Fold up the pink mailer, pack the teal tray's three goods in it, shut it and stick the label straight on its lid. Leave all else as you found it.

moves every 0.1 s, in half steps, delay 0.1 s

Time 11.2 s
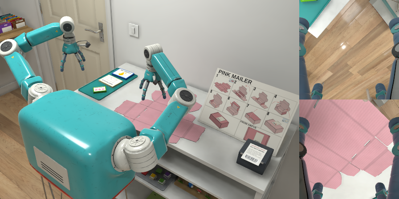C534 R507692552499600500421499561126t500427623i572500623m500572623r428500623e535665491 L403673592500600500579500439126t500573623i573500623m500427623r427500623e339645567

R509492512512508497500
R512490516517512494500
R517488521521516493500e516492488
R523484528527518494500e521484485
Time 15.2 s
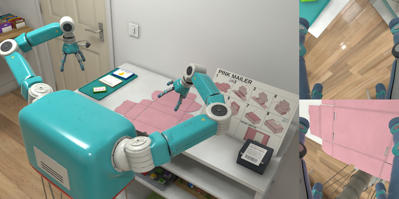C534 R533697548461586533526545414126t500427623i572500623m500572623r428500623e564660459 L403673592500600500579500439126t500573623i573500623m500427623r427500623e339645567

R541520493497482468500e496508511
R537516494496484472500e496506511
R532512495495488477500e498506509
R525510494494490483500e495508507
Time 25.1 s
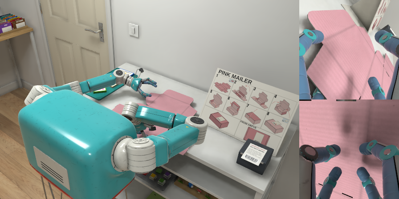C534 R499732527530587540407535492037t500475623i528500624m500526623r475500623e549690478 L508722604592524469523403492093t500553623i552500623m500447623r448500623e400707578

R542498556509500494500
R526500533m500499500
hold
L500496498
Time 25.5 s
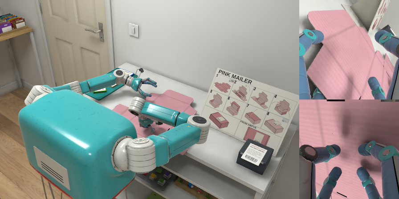C534 R507732537532585543408538494037t500475623i526500624m500525623r475500623e551688476 L508722604592524469523403492093t500553623i552500623m500447623r448500623e400707578

hold
Lm500501501
hold
L500494498
L499492496
Lm500501500
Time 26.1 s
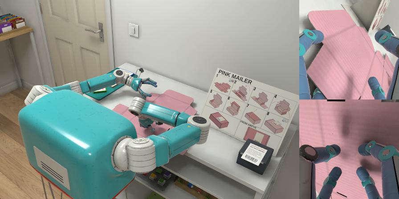C534 R507732537532584543408538494036t500475623i526500624m500525623r475500623e551688476 L508722604592524469523403492093t500553623i552500623m500447624r448500623e400706578

Lm500501499
hold
hold
R500512502503500497500 L495458497500502500500
R503524505507500494500 L492418492500504500500
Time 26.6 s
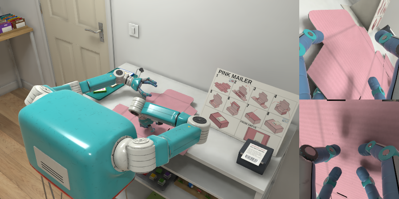C534 R507732537532584543408538494036t500475623i526500624m500525623r475500623e551688476 L508721604592524469523403492092t500553623i552500623m500447623r448500623e400706578

R503518503 L482400473500506500500
Rm500502500 L467402454500506500500
Rm500503501 L456414440500508500500
Ri504500502m500504502 L447428428498508500500
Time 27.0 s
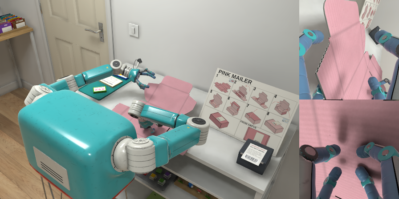C534 R507734538534582546409540495034t500475623i522500621m500522622r475500623e550689476 L504702599591525466523403491094t500553623i552500623m500446623r448500623e392699582

Ri505500503m500505503 L440444417498510500500m500503501
Rm500506503 L437460412498514498500
Ri506500503 L436480410498514498500
Ri507500503m500507503 L437496412500514500500
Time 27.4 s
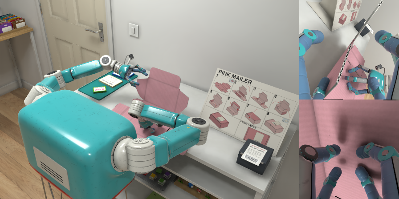C534 R507735538534582546409540495034t500475623i522500622m500522622r475500623e550689476 L491690581588524460522403490093t500553623i552500623m500447623r448500623e376694584

Rm500508503 L443508423500512500500
Ri508500504 L452516433498510500500e452502486
Ri509500504m500509503 L467516456498508500500
L485510479
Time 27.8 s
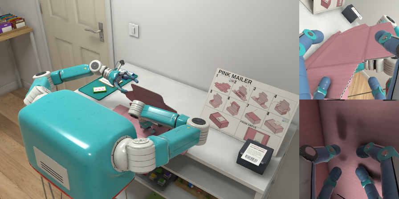C534 R507735538534582546409540495035t500475623i523500622m500523622r475500623e550689476 L479691564585524453521403488092t500553623i552500623m500448624r448500623e363694581

Ri509500503m500508503 L508494508500500500500
L529482537500496500500
Ri510500502 L549480563500490500500m500499499
Rm500509502 L559484579500488500500
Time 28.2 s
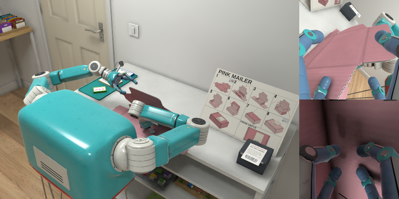C534 R507735538534582546409540495036t500475623i523500623m500524623r475500623e550689476 L480691565584524452521403488091t500553623i552500623m500449624r448500623e364694581

Ri510500502 L562494584500488500500
Ri510500502 L559508581500488500500m500498500
L553522572500488500500m500498500
R500504500498500502500i505500501m500504501r501500499 L547530563500490500500
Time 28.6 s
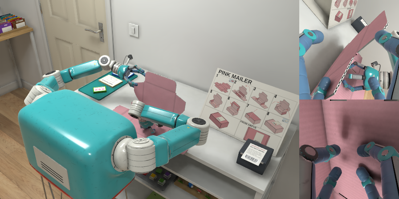C534 R507735538534582546409540495036t500475623i524500623m500524623r475500623e550689476 L493690583588524459522403490091t500553623i552500623m500448623r448500623e378694584

R505492505497498513500t500504499i496500499m500496499r507500498 L539532555500492500500
R511480512494494528500t500508497i488500496m500488496r512500495 L533530546500494500500
R514480515491490543500t500515493i477500489m500477489r521500490e531494464 L520516524
R512490516488488554500t500515493i477500488m500477488r521500489 L505502505
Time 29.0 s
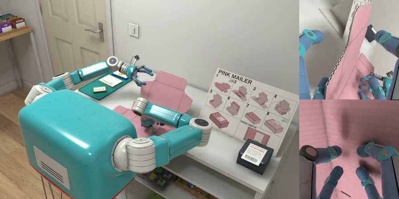C534 R508734540524587544405530492029t500479622i521500622m500521622r481500621e553689473 L502698596590524464522403492093t500553623i552500623m500447623r448500623e389697583

R512498516487488558500t500498503i505500504m500505504r494500504
R514500517487488558500t500495504i505500505m500504504r495500505
R514506517490488554500t500493505i509500507m500508506r491500507
R509512514492490547500t500501500i497500500m500497500r502500500 L494498501
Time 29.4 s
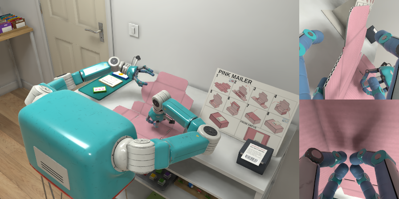C534 R510733544481592535402487483014t500485621i512500620m500512620r488500620e558692465 L503698597590524464522403491093t500553623i552500623m500447623r448500623e390697583

R504520507494494528500t500511495i484500491m500485492r516500491 L475498516
R500526500t500501500i499500500m500499500r502500500 L454496533
R498518498t500496503i508500504m500508504r493500504 L447496537
L456496531
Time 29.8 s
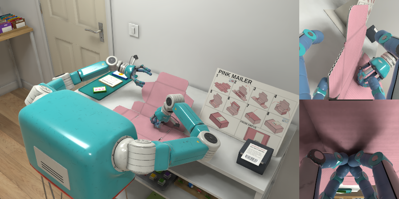C534 R511737546459586530409464479004t500490619i507500619m500508619r493500618e558698463 L498698601590524465522403492093t500553623i552500623m500447623r448500623e387697583

Rt500491505i509500503 L475498518
Rt500490506i510500504r497500501
Rt500489506i511500504
Rt500488506i512500505 L500496498
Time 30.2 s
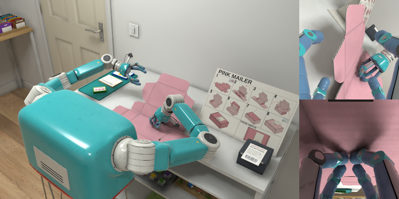C534 R511737546459586530409464479013t500490620i510500620m500516623r484500623e558698463 L492698605590524465522403492093t500553623i552500623m500447623r448500623e384697583

Rt500486506i512500505 L497498495500498502500m500501500
Rt500485506i512500505 L482500467499488513500
Rt500484506i513500505 L466500434497480523500t500499500m500502500
Rt500483506i514500505 L455500412496474528500m500501500
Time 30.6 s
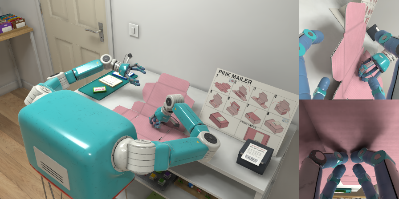C534 R511737546459586530409464479014t500489621i512500621m500517623r484500623e558698463 L490699602591528468527404493092t500553623i552500623m500447623r448500623e379696583

Rt500483506i514500505 L455502403496472530500e416394503
Rt500483506i515500505 L458502405495476530500i499500500r501500500e440374499
Rt500482506 L458502415492478528500e468388495
Rt500482506i515500505 L461502421494478526500i500500499m500501500r500500499e482434494
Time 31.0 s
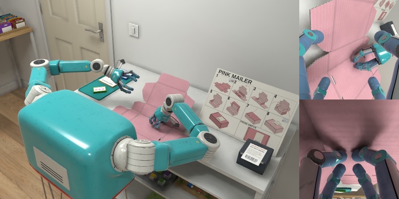C534 R511736546459586530409464479016t500486622i514500622m500517623r484500623e558698463 L481700583587547486548412502091t500552623i552500623m500448623r448500623e362675584

Rt500481506 L462506412495476530500t500497500i497500500m500505500r503500500e496484499
Ri515500505 L457508403495470534500t500499500i499500500m500501500r501500500e516502507
L464516397491468543500e559500517
Rt500482506i515500505e497504497 L481524400484472555500e613488526
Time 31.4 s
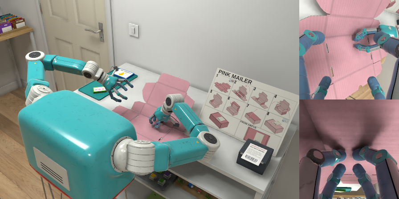C534 R510736546459586531409464479018t500485622i516500622m500517623r484500623e558698463 L471702564576565500564425516087t500550623i551500623m500450623r449500623e361667583

L495540399489470558500e663484520
L508550402505458550500e705474498
L512556409520452534500e719474469
Rt500483505e498510498 L512558417527454512500e700498442
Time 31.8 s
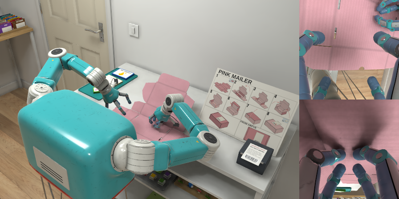C534 R510736546459586531409464479019t500484623i516500623m500517623r484500623e558697463 L469711541545589513580454539088t500551623i551500623m500449623r449500623e394663587

L508562435523468495500e648532440
L504564464512486489500e574550465
L501564487501498487500e520552489
Rt500484505 L500560498499504488500
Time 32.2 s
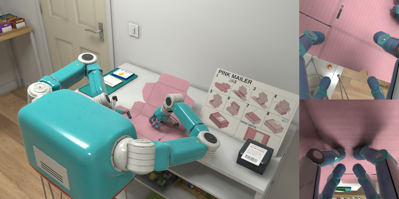C534 R510736546459586531409464479019t500484623i517500623m500517623r484500623e557697463 L470725528538585537569447549088t500551623i551500623m500449623r449500623e426668576

L503544503497506488500
L509518512498506490500
L515502521
Rt500485504 L520496524
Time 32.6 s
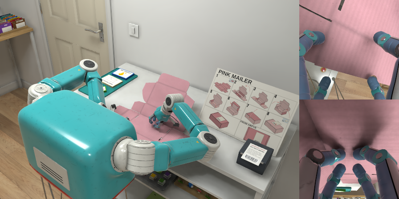C534 R510736546459586531409464479019t500484623i517500623m500517623r484500623e558698463 L471734529547581535566442547088t500551623i551500623m500449623r449500623e423675578

L517484523500500498500
L512464518
L510452516502498498500m500501500e491460504
Rt500486505 L513450520503494497500m500504500e494460501
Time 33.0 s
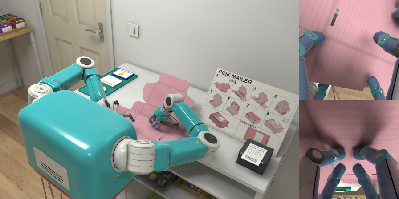C534 R510736546459586531409464479020t500483623i517500623m500517623r484500623e558698463 L475731534548581535566441547091t500551623i551500623m500446623r449500623e420672580

Rt500487505i515500505 L516452525503492495500t500499500m500507501e490466502
Rt500488504 L521456530503490495500m500510501
Ri516500505 L527464537505488495500m500513501
Rt500489504 L530472542505488495500m500515501
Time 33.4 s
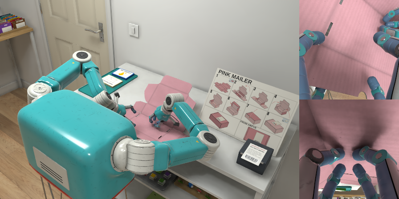C534 R511735546459586531409465479021t500482623i516500623m500517623r484500623e558697463 L477721538548579539561439549096t500550623i551500623m500441622r449500623e418665580

L531484544503488495500m500516501
Rt500490504i517500505 L533496548505490495500m500518501
L533506544505492497500m500520501
Rt500491503 L527512537503492497500m500520501e498506502
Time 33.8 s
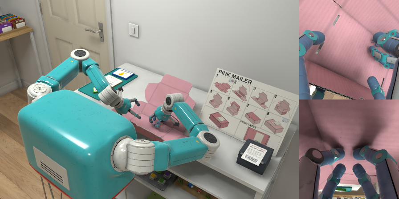C534 R511736546460586531409465479020t500483623i517500623m500517623r484500623e558697463 L483718547547576545556435552094t500550623i551500623m500443622r449500623e416663581

L520512526m500518500e500504500
L511506514503498497500m500516500
Rt500492503 L497496495502502498500m500514500
Ri514500504 L481486471498506500500m500509500
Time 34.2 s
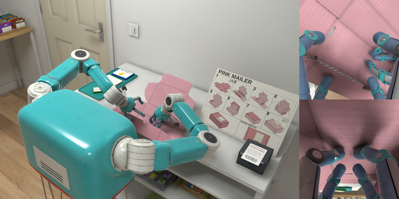C534 R511736546459586531409465479020t500483623i517500623m500517623r484500623e557697463 L487720553546575547553434553082t500550623i551500623m500454623r449500623e416664581

R500520492 L472480459498508502500m500505500
L469484454499510504500m500501500
Rt500493503 L475472461497508503500m500499500
L485446479498504502500m500497500e499460494
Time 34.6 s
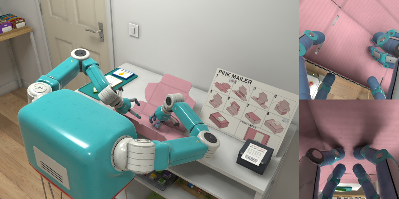C534 R511736546459586531409465479020t500483623i517500623m500517623r484500623e558697463 L481717544547577543557436551077t500550623i551500623m500460623r449500623e416662581

L494444491m500495500e497458495
L499470496m500492500e496478499
Rt500494503i513500504 Lm500493500
Lm500495500
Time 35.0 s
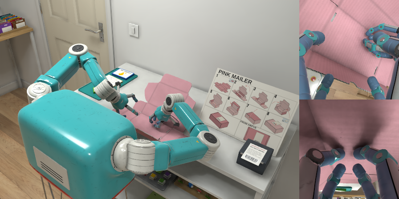C534 R511736546459586531409465479020t500483623i517500623m500517623r484500623e558698463 L479708541547578542559437551082t500550623i551500623m500455624r449500623e416655580

hold
Rt500494502
hold
L502500500
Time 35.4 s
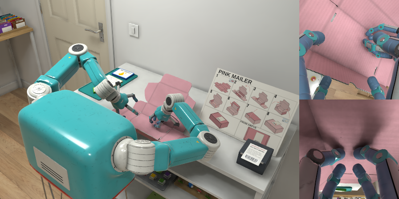C534 R511736546459586531409465479020t500483623i517500624m500517623r484500623e558698463 L479708541547578542559437551086t500550623i551500623m500451624r449500623e416655580

Rt500495502i512500504 L502500502
hold
L500500500
hold
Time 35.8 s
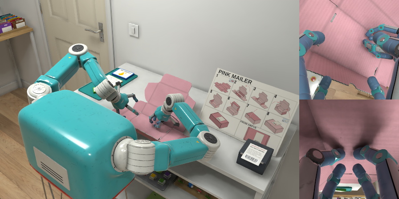C534 R511736546459586531409465479020t500483623i517500623m500517623r484500623e558698463 L479708542547578542559437551086t500550623i551500623m500450624r449500623e416655580

Ri512500503 L500498500t500498500i497500500m500501500r503500500
L497498505496506501500t500495500i494500500m500506500r506500500
Rt500495502 L494500510492512502500t500497500i497500500m500503500r503500500
L491500514490514502500t500496500i493500500m500507500r507500500
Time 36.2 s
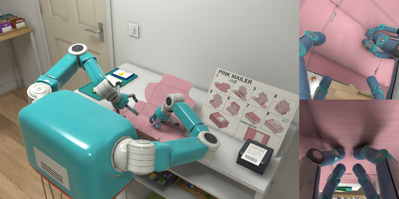C534 R511736546459586531409465479020t500483623i517500623m500517623r484500623e558698463 L479708542548578540560438550083t500548623i548500623m500452624r452500623e414656581

Rt500495502i511500504 L491500516490514502500t500487498i481500497m500518497r519500497
L491502516490516502500t500498500i497500500m500502499r503500500
L491502516490518502500t500490499i487500498m500513498r513500498
L489502517490516502500t500501501i504500501m500496501r496500501
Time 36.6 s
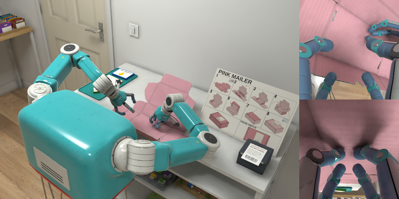C534 R511736546459586531409465479020t500483623i517500623m500517623r484500623e558698463 L477709545550582529567442547062t500539622i536500622m500464622r464500622e403657584

Ri511500504 L489500517488516503500t500498501i501500501m500500501r500500501
L491500516489516505500i503500501m500497501r497500501
Rt500496502 L491502514490516502500t500496500i498500500m500502500r502500500
L489504513490516502500t500495499i492500499m500508499r508500499
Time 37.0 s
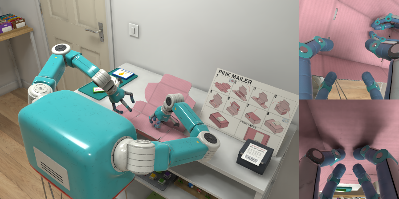C534 R511736546459586531409465479019t500484623i517500623m500517623r484500623e558698463 L475710549551585515574448543061t500537623i537500623m500463623r463500623e392658586

Ri511500504 L486504511490516500500t500497500i497500500m500503500r503500500
L485504507490516500500t500495499i494500499m500506499r506500499
L485504506490516500500t500488497i484500495m500516495r516500495e465498498
L484504504490516500500t500498500i498500500m500502500r502500500
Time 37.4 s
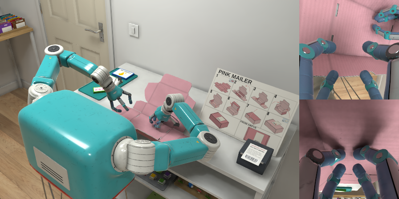C534 R511736546459586531409465479019t500484623i517500623m500517623r484500623e558698463 L472711551551586502579452537051t500533623i532500623m500468623r468500623e383660587

Ri511500504 L482504500489516498500t500493499i490500498m500510498r510500498
Rt500495503 L479508497489516498500t500501502i502500503m500498503r498500503
L476508493489516496500t500497499i495500499m500505499r505500499
L475508491489516496500t500488496i483500493m500517493r517500493
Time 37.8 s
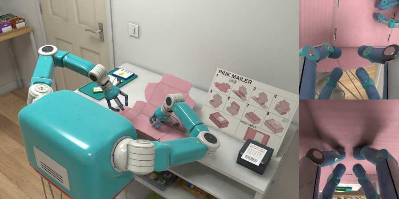C534 R511736546459586531409465479019t500484623i517500623m500517623r484500623e558698463 L468713551551585489583454531034t500525622i523500621m500478621r477500621e375660586

L475510489491516496500t500497501i497500501m500503501r503500501
Rt500495502i510500504 L475510489491516496500t500500502
L475508489489516496500t500502502i503500503m500497503r497500503
L473508490489516496500t500490496i486500494m500514494r514500494
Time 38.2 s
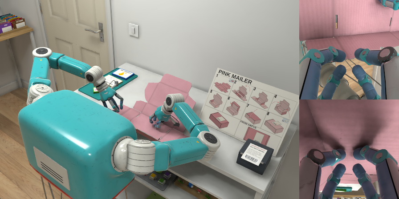C534 R511736546460586531409465479019t500484623i517500623m500517623r484500623e558698463 L462715548551582476585454524024t500521622i517500622m500483622r483500622e367663585

L475510489488516494500t500496501i497500501m500503501r503500501
L475510489488516494500i500500502m500500502r500500502
Rt500494502 L475510491489516496500t500500502i501500503m500498503r499500503
L475510489491516496500t500496500m500501501r501500501
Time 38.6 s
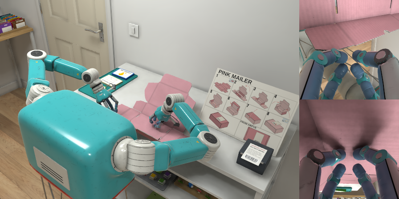C534 R511736546459586531409465479019t500484623i517500623m500517623r484500623e558698463 L457718546550578463586452517016t500516623i513500622m500487622r487500622e360666583

L475512491491514496500t500494498i493500497m500507497r507500497
Ri511500504 L478524495489512496500t500497500i497500500m500503500r503500500
L486538501491508496500t500496498i493500497m500507497r507500497
L504546516495496497500t500487492i481500488m500518488r519500488
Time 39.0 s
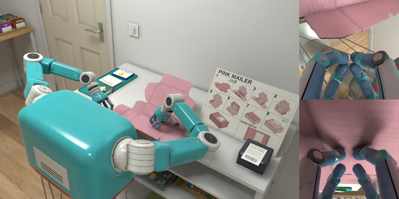C534 R511736546459586531409465479019t500484623i516500623m500517623r484500623e558698463 L451722543548573451586451511008t500512622i509500622m500490622r491500622e355669581

L520546532498484500500t500499499i499500499m500501499r502500499
L534520540498482500500t500499500i497500499m500503499r503500499
L540492542500486500500t500501501i500500501m500501500r500500501
Ri512500504 L552482539500490502500t500499501i497500499m500504499r503500499
